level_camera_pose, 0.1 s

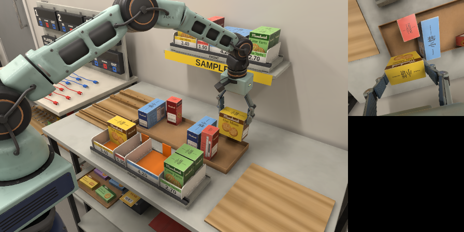R 228 516 843, 10 98 14, -77 -1 63, 104. Base. Camera 665, 0 52 85, 100 1 0
R557629461510598514423499563104 B500500500

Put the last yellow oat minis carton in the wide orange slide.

R555619461510598514422499563102
